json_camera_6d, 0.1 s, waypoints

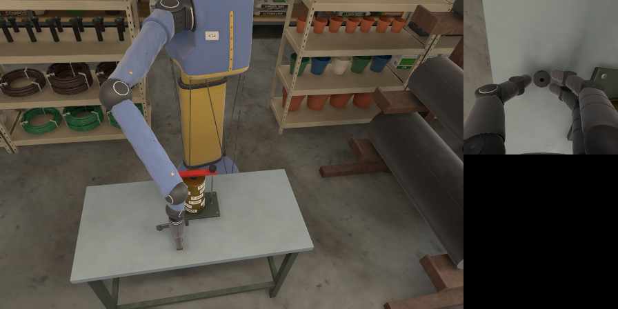R -246 392 1406, -8 67 74, -23 -73 64, 35, tips 0 -29 177, 15 28 178, -15 28 179. Base. Camera 1345, 8 -68 -73
{"arm": {"position": [-0.246, 0.392, 1.406], "rotation": [-0.970, 0.120, -0.213, -0.231, -0.733, 0.639], "gripper": 0.035, "thumb": [0.000, -0.029, 0.177], "index": [0.015, 0.028, 0.178], "middle": [-0.015, 0.028, 0.179]}, "base": [0.000, 0.000, 0.000]}

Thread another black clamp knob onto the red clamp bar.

{"arm": {"position": [-0.246, 0.399, 1.414], "rotation": [-0.970, 0.120, -0.213, -0.231, -0.731, 0.642], "gripper": 0.017, "thumb": [0.000, -0.022, 0.177], "index": [0.015, 0.022, 0.178], "middle": [-0.015, 0.020, 0.178]}, "base": [0.000, 0.000, 0.000]}
